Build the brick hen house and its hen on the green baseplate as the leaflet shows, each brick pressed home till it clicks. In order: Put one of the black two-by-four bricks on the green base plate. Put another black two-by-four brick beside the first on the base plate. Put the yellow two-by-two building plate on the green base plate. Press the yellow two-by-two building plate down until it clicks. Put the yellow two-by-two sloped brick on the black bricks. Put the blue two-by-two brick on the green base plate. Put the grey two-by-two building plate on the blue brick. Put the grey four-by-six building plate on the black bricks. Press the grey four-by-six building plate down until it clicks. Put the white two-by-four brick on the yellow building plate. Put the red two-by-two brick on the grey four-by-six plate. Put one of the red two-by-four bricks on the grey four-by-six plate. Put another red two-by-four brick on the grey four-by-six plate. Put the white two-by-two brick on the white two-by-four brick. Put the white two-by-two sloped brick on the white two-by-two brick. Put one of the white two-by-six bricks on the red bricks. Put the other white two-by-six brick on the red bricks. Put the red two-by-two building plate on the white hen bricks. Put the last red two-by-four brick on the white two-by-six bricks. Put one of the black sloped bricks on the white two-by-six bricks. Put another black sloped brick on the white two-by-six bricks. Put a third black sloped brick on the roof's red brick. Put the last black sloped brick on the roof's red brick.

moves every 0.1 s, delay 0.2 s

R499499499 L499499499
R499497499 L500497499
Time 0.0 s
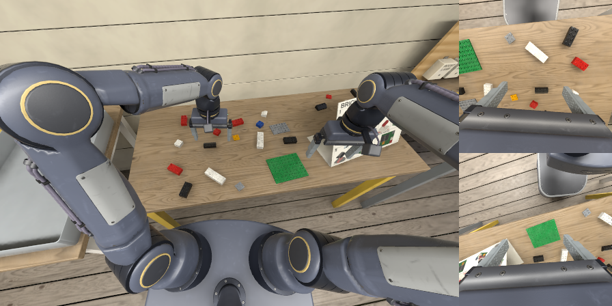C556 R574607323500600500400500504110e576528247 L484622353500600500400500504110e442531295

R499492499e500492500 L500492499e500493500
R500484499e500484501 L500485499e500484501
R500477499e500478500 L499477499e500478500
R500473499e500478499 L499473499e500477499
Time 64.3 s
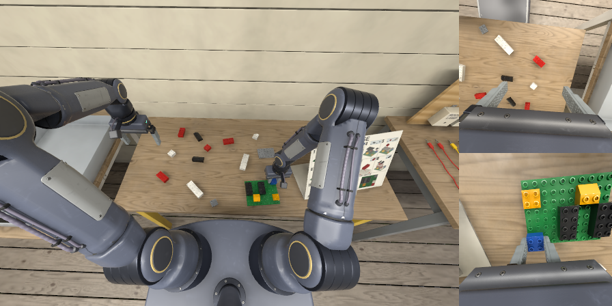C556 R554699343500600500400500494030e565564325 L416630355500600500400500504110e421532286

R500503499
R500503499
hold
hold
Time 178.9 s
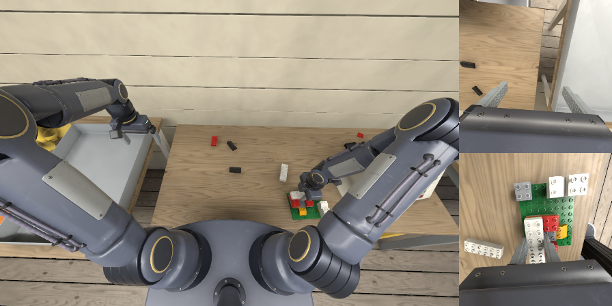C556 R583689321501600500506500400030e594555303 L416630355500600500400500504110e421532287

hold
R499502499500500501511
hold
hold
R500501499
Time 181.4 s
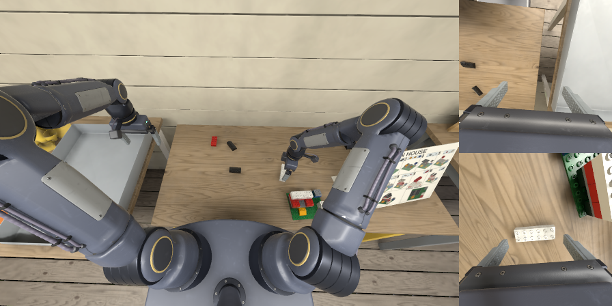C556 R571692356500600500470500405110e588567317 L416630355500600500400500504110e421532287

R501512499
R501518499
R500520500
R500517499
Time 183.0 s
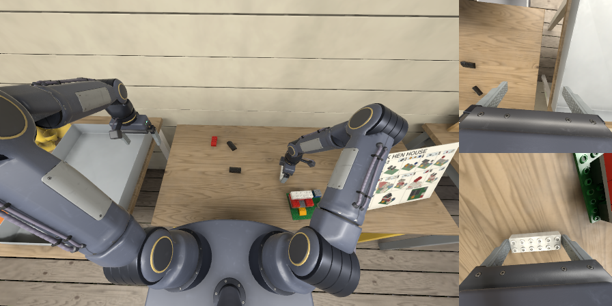C556 R572702356500600500470500404095e588574322 L416630355500600500400500504110e421532287

R500500499500500500490
R500500499500500500490
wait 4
R500492499
R500482498500501500500
R500466496500508500500
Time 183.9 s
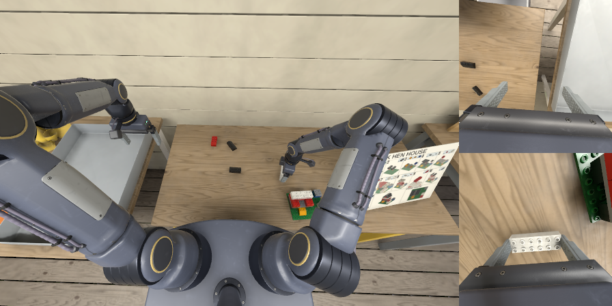C556 R572702356500600500470500405094e588574321 L416630355500600500400500504110e421532287

R502454491500517500500
R505448480500528500500
R509452467500538500500
R512465454500542500500
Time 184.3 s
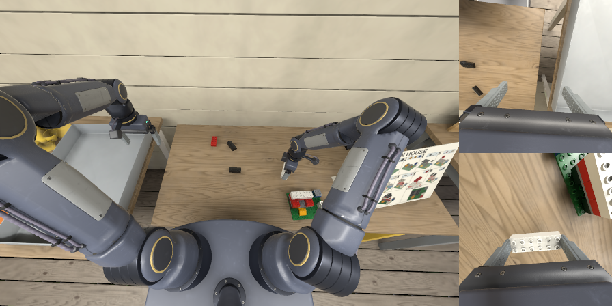C556 R572689355500600500459500409094e588564316 L416630355500600500400500504110e421532286

R515479445499543500500
R516492440499543500500
R516501441500541500500
R514510446500533500500
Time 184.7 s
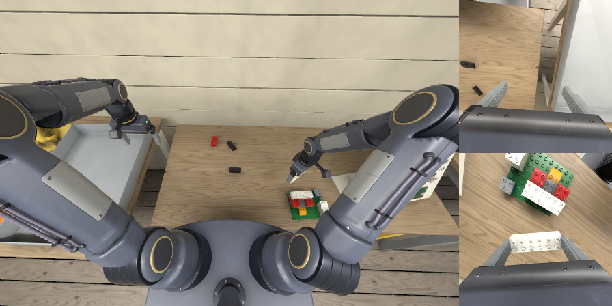C556 R577674337500600501416500446094e585546300 L416630355500600500400500504110e421532287

R512515456499522500500
R507518474499510500500
R503517489500504500500
R501510497
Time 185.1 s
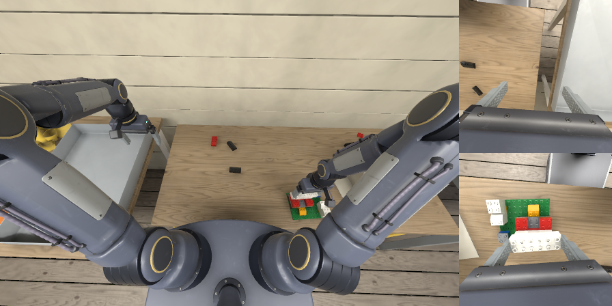C556 R583678314500600500400500493094e584544298 L416630355500600500400500504110e421532287

R500503500
hold
hold
R500501498
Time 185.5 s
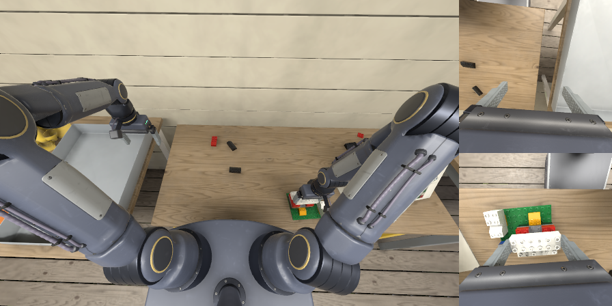C556 R583682313500600500400500495094e584546301 L416630355500600500400500504110e421532287

R500503498
R500508498
R500511499
R500511500
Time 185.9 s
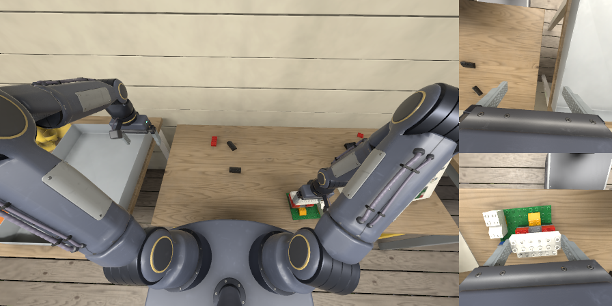C556 R583683312500600500400500495094e584547303 L416630355500600500400500504110e421532287

R500508501
R500505500
R500504500
R500503499
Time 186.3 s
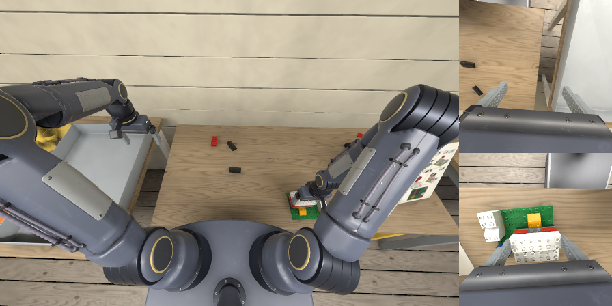C556 R583687313500600500400500494094e583551306 L416630355500600500400500504110e421532287

R500503499
hold
hold
R500507499
R500512499
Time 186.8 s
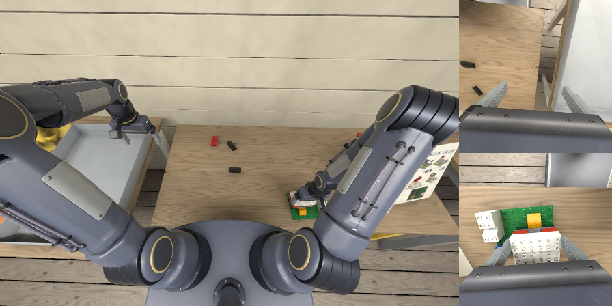C556 R583688313500600500400500494094e583552308 L416630355500600500400500504110e421532287

R500514499
R500514499
hold
R500512499
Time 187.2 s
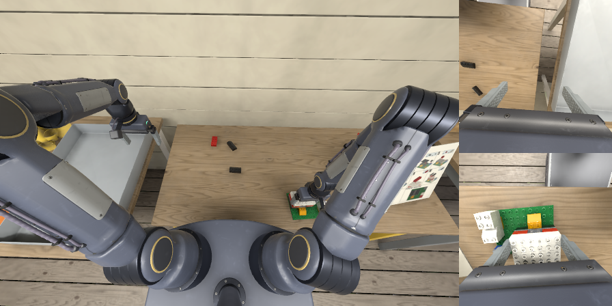C556 R583690313500600501400500494094e584553310 L416630355500600500400500504110e422533288

R500507499
R500503499
R500501499
hold
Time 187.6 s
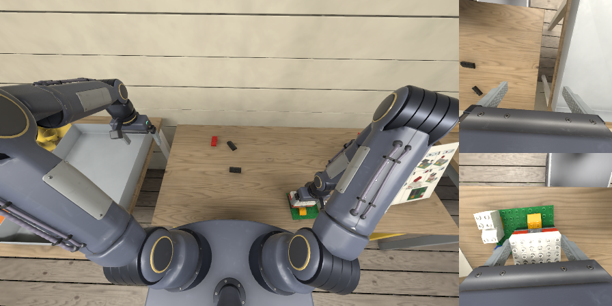C556 R583689313500600501400500495094e583552309 L416630355500600500400500504110e421533287

hold
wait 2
R499501499500499500511
hold
hold
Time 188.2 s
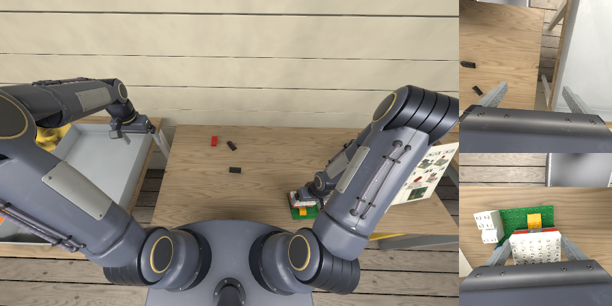C556 R583689313500600500400500495094e583552309 L416630355500600500400500504110e421532287

hold
hold
hold
hold
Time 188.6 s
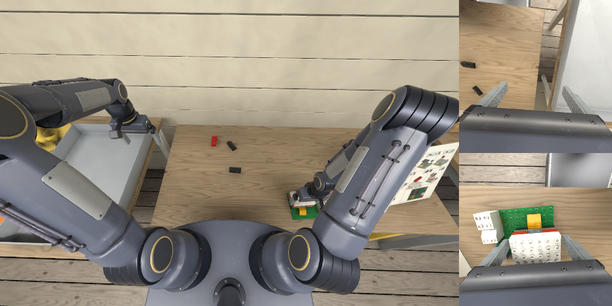C556 R583690313500600500400500494105e582553309 L416630355500600500400500504110e421532287

hold
R500493499
R500485500
R500475504
R500468510
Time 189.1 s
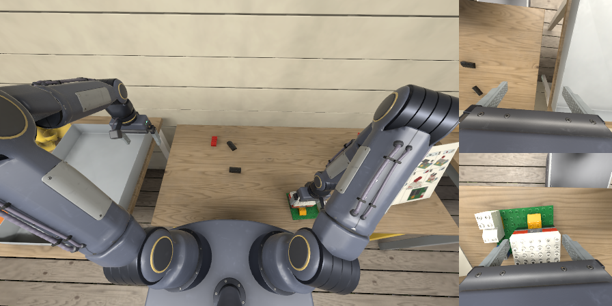C556 R583687313500600500400500494105e583550306 L416630355500600500400500504110e421532287

R501468526e510483469
R501476541e509495485
R502484548e505503501
R501489546500500501500e501507509
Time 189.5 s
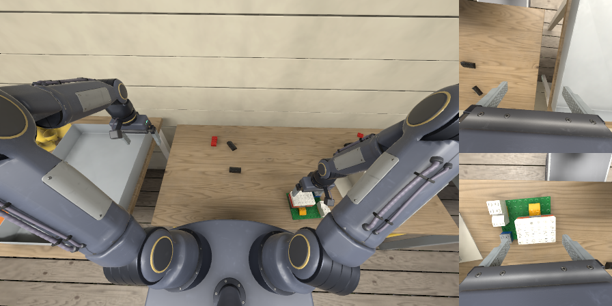C556 R583675323501600500400501494105e585543295 L416630355500600500400500504110e421532287

R500493534e500507510
R500496521
R500497509
R500499502
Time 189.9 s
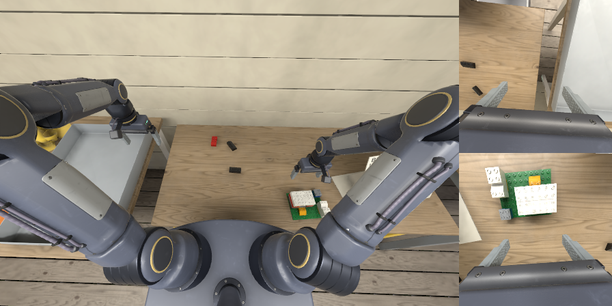C556 R584672338500600500400500494105e586545298 L416630355500600500400500504110e421532287

hold
hold
B502498500
B509492500
B519483500
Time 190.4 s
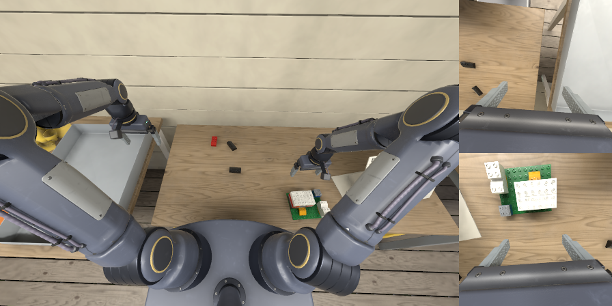C556 R584671339500600500400500494105e586545299 L416630355500600500400500504110e421532287

B529474500
B537466500
B542461500
B547457500
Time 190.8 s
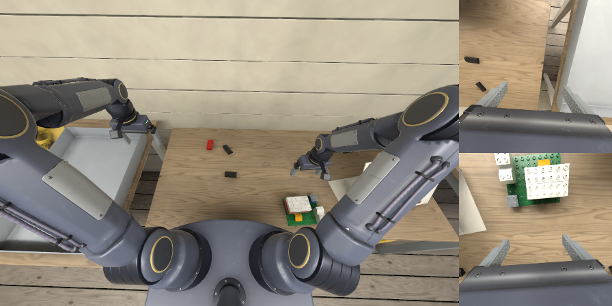C556 R584672339500600500400500494105e586546299 L416630355500600500400500504110e421532287

B547457500
B548456500
B544460500
B539465500
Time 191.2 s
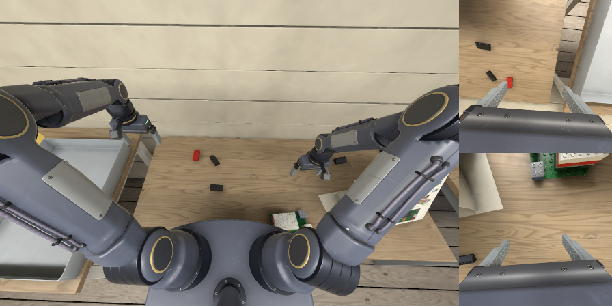C556 R584672339500600500400500494105e583546296 L416630355500600500400500504110e419533285

B531471500
B522480500
B512489500
hold
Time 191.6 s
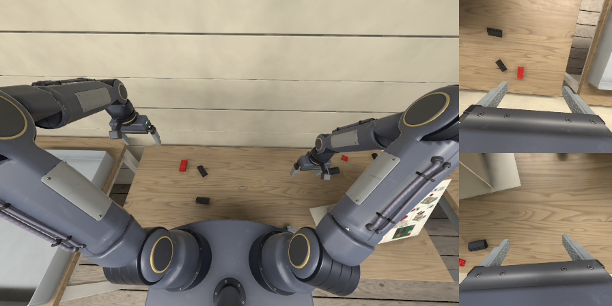C556 R583672338499600500400500494105e585545297 L416630354500600500400500504110e420532286

hold
hold
hold
hold
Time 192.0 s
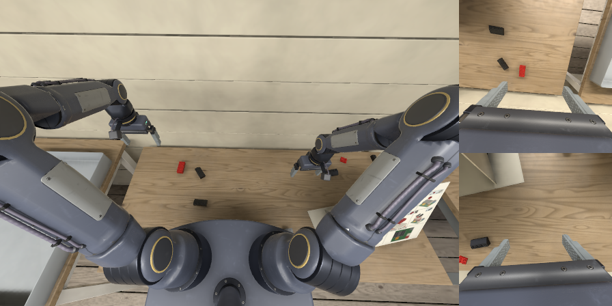C556 R584671339500600500400500494105e586545298 L416630355500600500400500504110e421532287

hold
R500499499
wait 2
R507501503500500500460
R516504507501501500460
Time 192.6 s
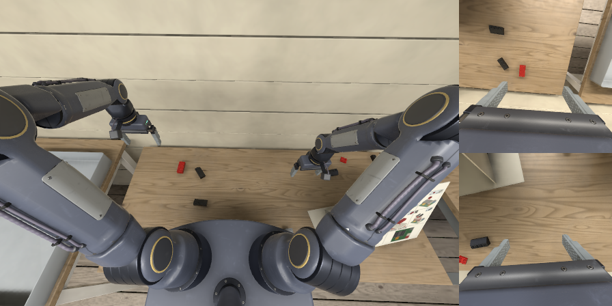C556 R584671339500600500400500494105e586545298 L416630355500600500400500504110e421532287

R530508514502504500460
R543511521504507500460
R552513526506511500467
R556514527507515500500
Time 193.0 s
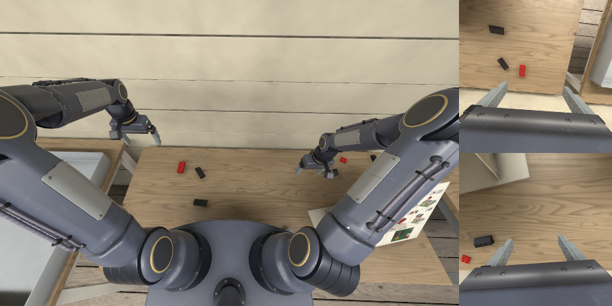C556 R590673342500600501400500496083e589548299 L416630355500600500400500504110e421532287

R558514529508516499500
R557514529509516498500
R558513529509517498500
R557513528508516497500
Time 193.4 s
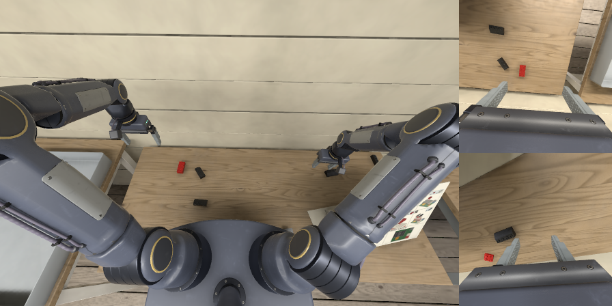C556 R613679353501599510401500515055e599558302 L416630355500600500400500504110e421532287

R559514528508516497500
R557514528508516497500
R555513527507514497500
R549511524505510497500
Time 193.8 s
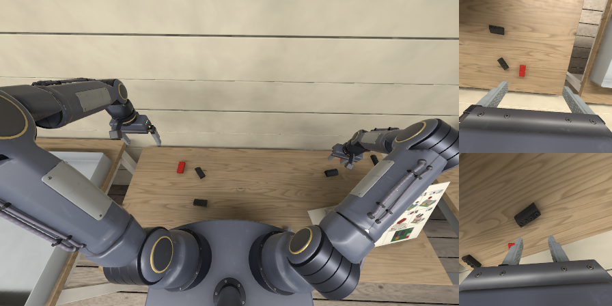C556 R638685365508598520407500538050e606572305 L416630355500600500400500504110e421532287

R536508518
R521504510501502499500
R510501505
hold
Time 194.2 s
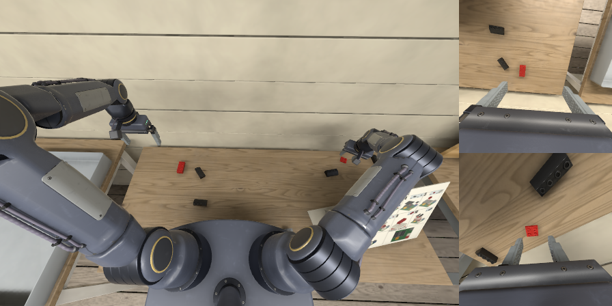C556 R659691375514596525414500551050e611592309 L416630355500600500400500504110e421532287

hold
hold
hold
hold
R499498500
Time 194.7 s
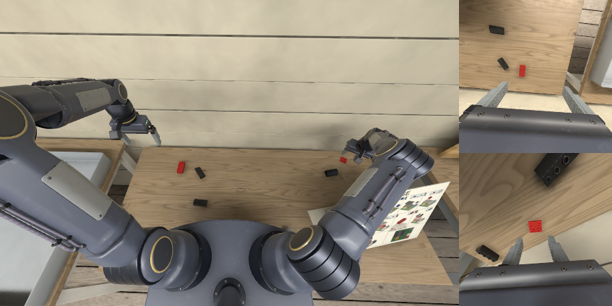C556 R661691376515596525414500552050e611593309 L416630355500600500400500504110e421532287

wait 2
R499499499
hold
R499501499
R498510498500499500500
R498520497
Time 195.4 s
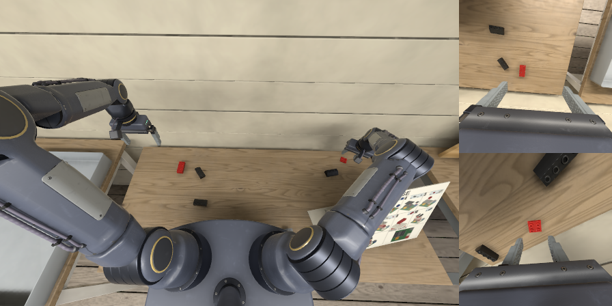C556 R661691376515596525414500552050e611593309 L416630355500600500400500504110e421532287

R498524497500499500500
R499521498
R499514499
R499508499
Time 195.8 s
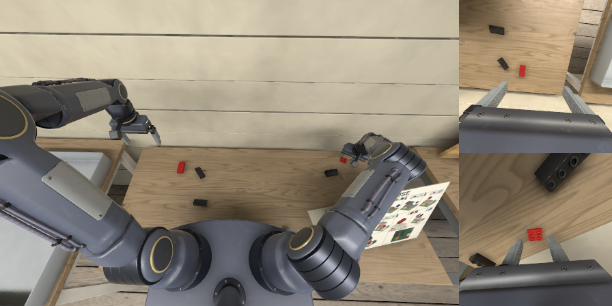C556 R660699375514596525414500551050e612597309 L416630355500600500400500504110e421532287

R499503499
R500501499
hold
hold
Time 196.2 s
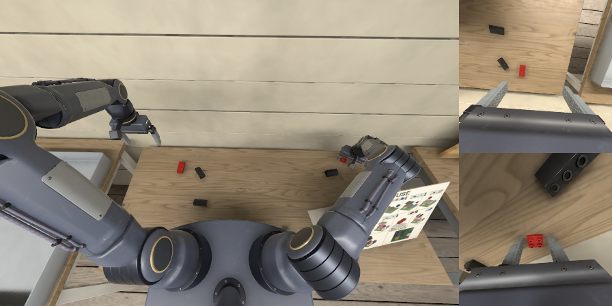C556 R660703375514596525414500550050e612601310 L416630355500600500400500504110e421532287

R499499499500500500460
R499499499500500499460
R499499499501500499460
R499498500501500500500
hold
